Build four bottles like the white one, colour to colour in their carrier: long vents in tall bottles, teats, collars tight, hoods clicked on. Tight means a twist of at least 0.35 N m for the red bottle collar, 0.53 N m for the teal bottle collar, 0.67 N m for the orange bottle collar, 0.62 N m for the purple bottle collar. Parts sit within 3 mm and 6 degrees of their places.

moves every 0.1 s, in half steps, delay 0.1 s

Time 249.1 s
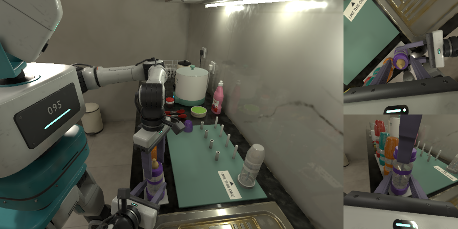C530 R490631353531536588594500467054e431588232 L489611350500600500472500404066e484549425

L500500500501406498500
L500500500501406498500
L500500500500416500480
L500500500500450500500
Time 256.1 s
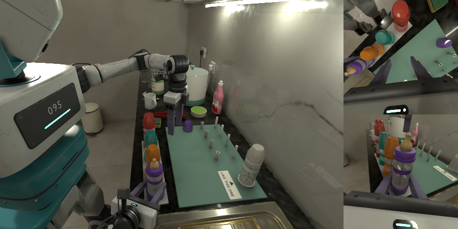C530 R490631353531536588594500466053e431587232 L509604403500600499537501593068e464549465

L533524596502476501500
L535524597503476499500
L536524595501476498500
L536524595501474498500
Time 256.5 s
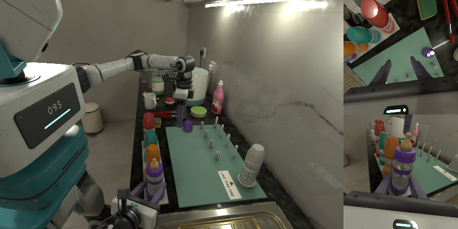C530 R490631353531536588594500466053e431587232 L516609424500600500519500598068e457552472

L533524596500474500500
L534526594500476500500
L531536586503476499500
L526546573503476499500
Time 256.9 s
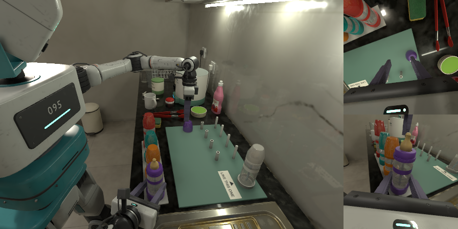C530 R490631353531536588594500466053e431587232 L524615445500600499500501600068e455555474

L517544545501480498500
L506536516501488498500
L502520501503494499500
hold
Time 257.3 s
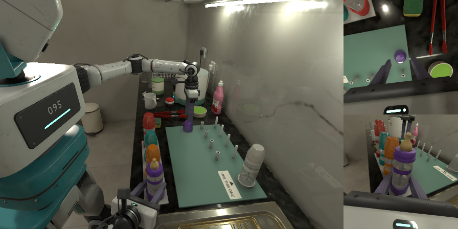C530 R490631353531536588594500466053e431587232 L527624453500600500487500599068e455557474

L501500498500500500500
L500500500
L500502500
L501510498
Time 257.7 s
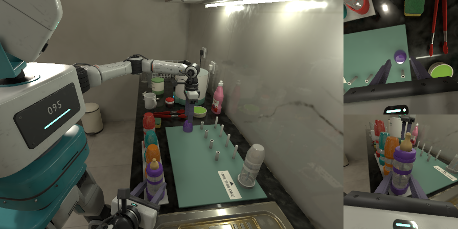C530 R490631353531536588594500466053e431587232 L527624453500600500487500599068e455557474

L502522496
L502534496
L501544498
L501546498
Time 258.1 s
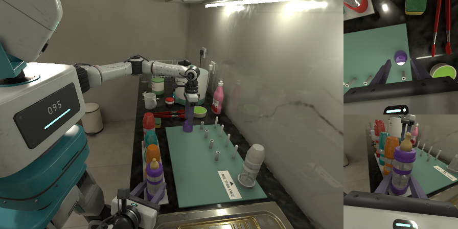C530 R490631353531536588594500466053e431587232 L527630452500600500487500599068e455560473

L501544498e501508498
L500536500e500502500
L499528502
L500514500
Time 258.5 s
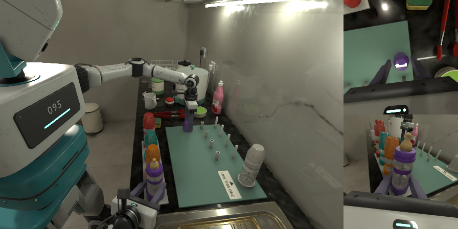C530 R490631353531536588594500466053e432588232 L527639452500600500487500599068e456561473

hold
L500500500
L500500500500500500497
hold
hold
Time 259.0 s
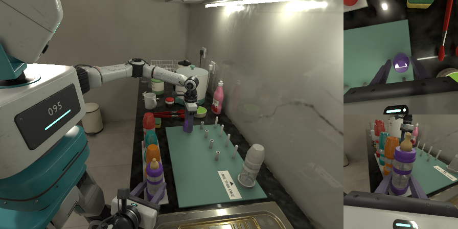C530 R490631353531536588594500466053e432588232 L527640452500600500487500599068e456561473

hold
L500500500500500500497
hold
L500500500500500500497
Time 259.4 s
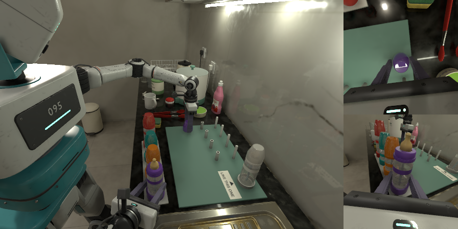C530 R490631353531536588594500466053e432588232 L527640452500600500487500599062e456561473

hold
L500500500500500500497
hold
L502498501
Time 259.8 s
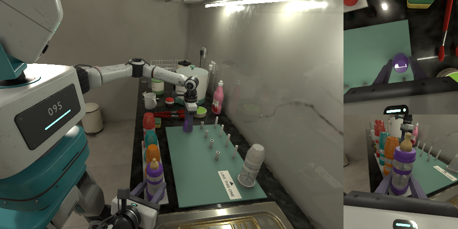C530 R490631353531536588594500466053e432588232 L527640452500600500487500599057e456561473

L502484501
L498468495
L485458465
L474454431
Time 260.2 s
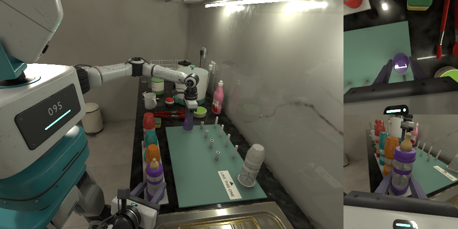C530 R490631353531536588594500466053e432588232 L526634449500600500487500599057e455560474

L469454414
L467456408
L468458406
L466458406
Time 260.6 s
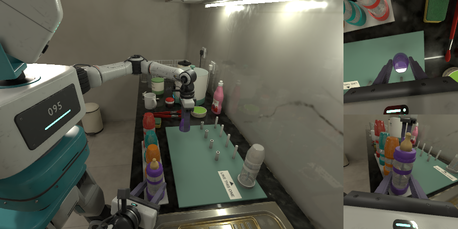C530 R490631353531536588594500466053e432588232 L519624429501600501487499599057e457557472

L466458406
L467458408
L467458408e531478470
L466456406e533472465
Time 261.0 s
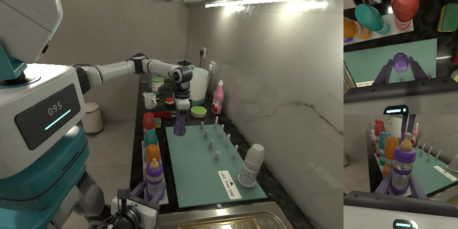C530 R490631353531536588594500466053e432588232 L511614409501600501487500599057e463553466

L466458406
L465458407
L467456408
L467458408
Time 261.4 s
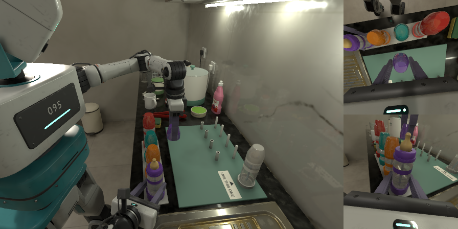C530 R490631353531536588594500466053e432588232 L503605388500600501487499599057e472548455

L468458406
L468456406
L468456406
L466460406e522464422
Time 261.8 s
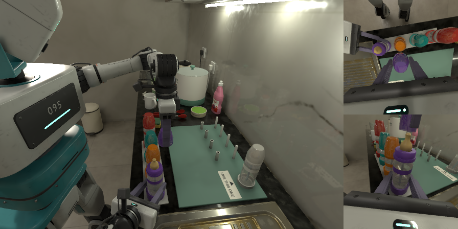C530 R490631353531536588594500466053e432588232 L495595367500600501487499599057e479542439

L467468408
L469482418
L482518448
L495550482
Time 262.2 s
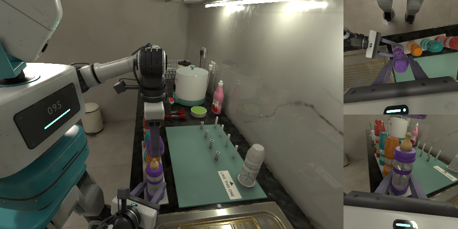C530 R490631353531535588594500466053e432588232 L489592351500600501487499599057e482538424

L500556500
L501542503
L502522501
L500506500
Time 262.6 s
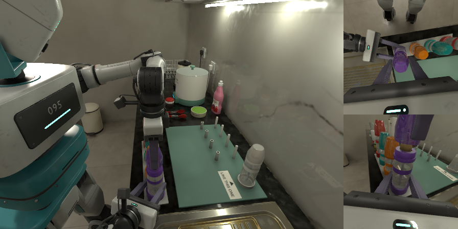C530 R490631353531536588594500466053e431588232 L489601351500600500487500599057e483542425

hold
L500500500
L500502500
L500510500
L500518500499498497500
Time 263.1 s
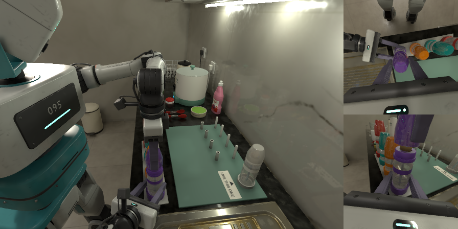C530 R490631353531536588594500466053e431588232 L489602351500600500487500599057e483543425

L502516501499494497500
L502508501500488500500
L501504498500476500500
L501502498500468500500
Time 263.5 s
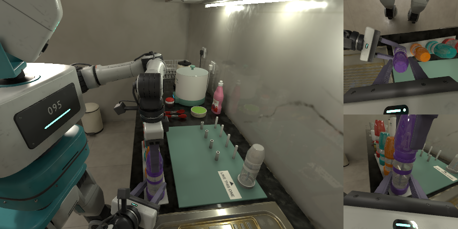C530 R490631353531536588594500466053e431588232 L489605351501600500477500597057e483544425

L500500500500466500500
L500502500500464500500
L500502500500462500500
L500502500500462500500
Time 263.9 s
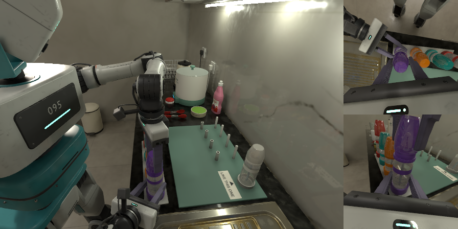C530 R490631353531536588594500466053e432588232 L489605350501600500451500587057e483543425

L500502500500464500500
L500502500500464500500e498490499
L499502502500464500500
L499504502500468500500
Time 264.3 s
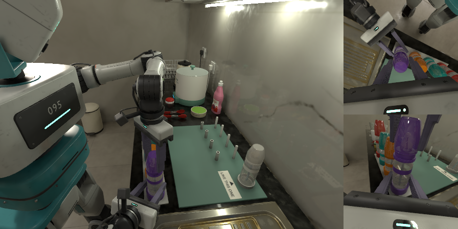C530 R490631353531536588594500467053e432587232 L489605350501600500429500570057e483542425

L500504500500476500500
L500504500499484502509
L500502500499492502500
hold
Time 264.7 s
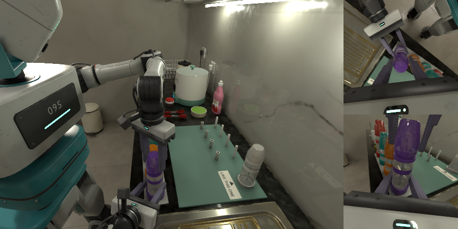C530 R490631353531536588594500467053e432588232 L489606350500600500420500560057e483542425

hold
hold
hold
hold
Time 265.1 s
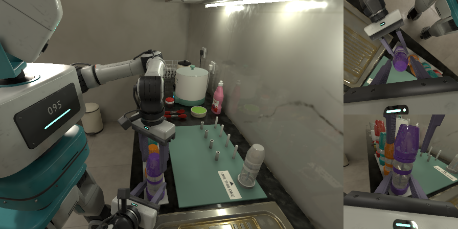C530 R490631353531536588594500466053e431588232 L489606351500600500420500560066e483542425

hold
L502490501
L502478501
L500462500
L501452498
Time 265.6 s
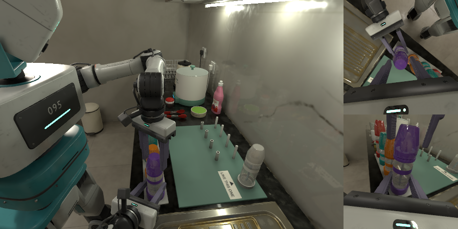C530 R490631353531536588594500467053e431588232 L489601351500600500420500560066e482540425

L500460500
L500472500
hold
hold
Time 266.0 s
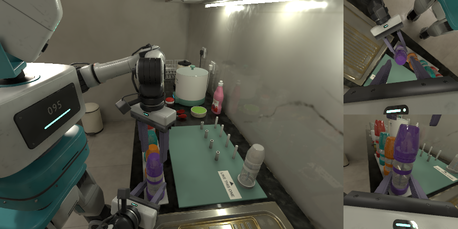C530 R490631353531536588594500466053e432588232 L489595351500600500420500560066e482537425

L500500500
L500500500500500500460
L500500500500500500460
L500500500500500500460
L500500500500500500460
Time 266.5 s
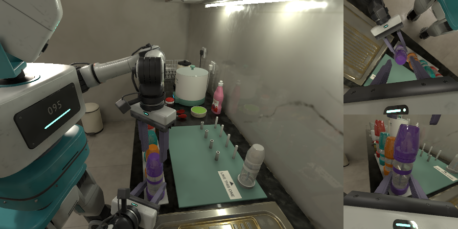C530 R490631353531536588594500467053e431588232 L489595351500600500420500560042e482537425

L500500500500500500472
hold
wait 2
L500504500
L500510500
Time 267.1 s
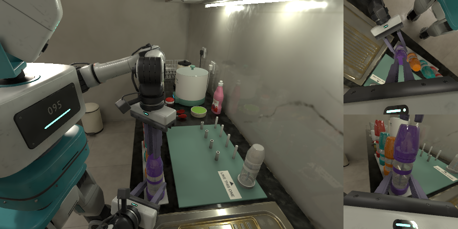C530 R490631353531536588594500467053e431588232 L489595351500600500420500560014e482537425

L502516501
L502518501
L502520501
L502526501
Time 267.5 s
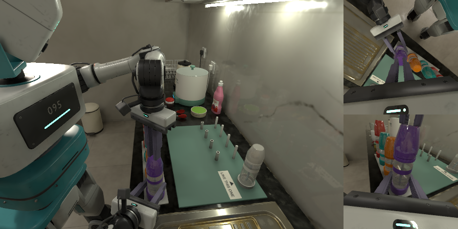C530 R490631353532535588594500466053e431588232 L489596350501600500420501560014e482538425

L501530503
hold
hold
L501532503
L501534503
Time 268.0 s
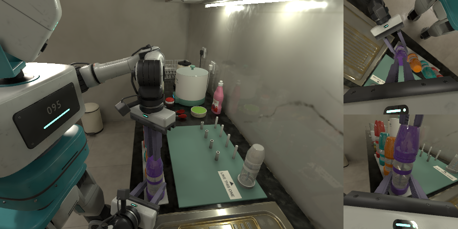C530 R490631353532535588594500466053e431588232 L489596350501600500420501560014e482538425

hold
hold
R502502501500500500500
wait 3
R502502501500500500521 L501518503
L502498505502500501527
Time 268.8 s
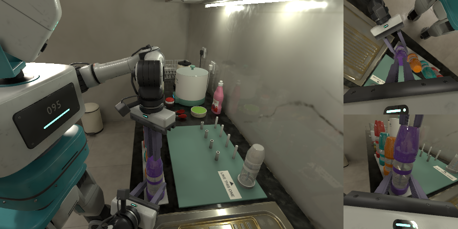C530 R490631353532535588594500466053e431588232 L489597350501600500420501560014e482538425

L500462515
L496426529500500500540
L488422552500500500540
R501496498500500500507 L485438568500500500540e474468558
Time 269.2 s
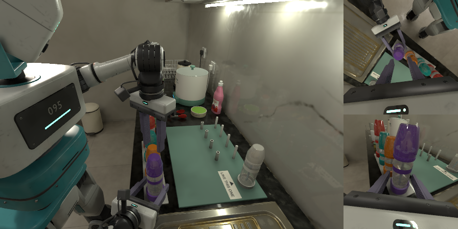C530 R490632353532535588594500466074e431588232 L488585357501600500420500560065e479533430

R496492485 L488458560500500500525e474472552
R488486468498498499509 L492476538
R481480445 L494490517502500501500
R477472430500500500500
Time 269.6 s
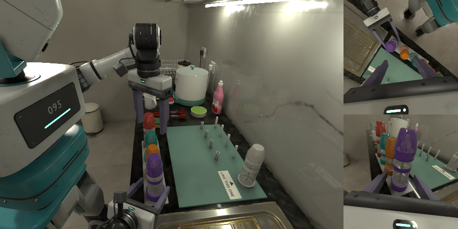C530 R488629346531536588594500467090e424587228 L486578366501600500420501560090e475529438

R479476440
R485484460
R493492481
hold
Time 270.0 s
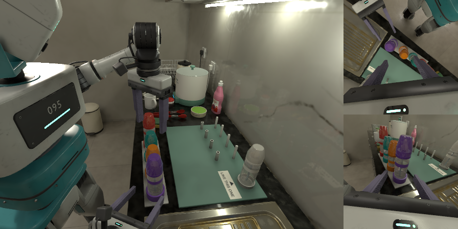C530 R484625337531536588594500466090e414584222 L486578366501600500420500560090e475529438

hold
hold
hold
hold
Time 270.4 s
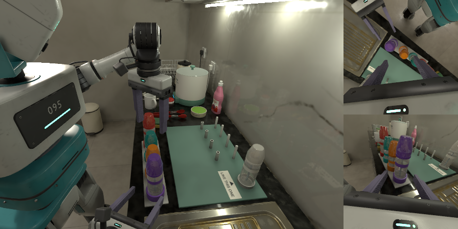C530 R484625337531536588594500467090e415584223 L486578366501600500420500560090e476529438

hold
hold
hold
hold
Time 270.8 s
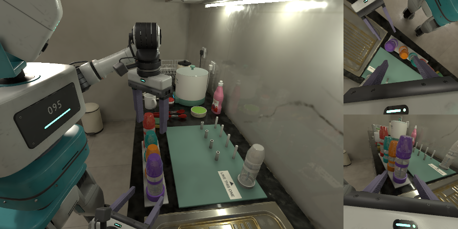C530 R484625337531536588594500467090e415584223 L486578366501600500420500560090e476529438

done
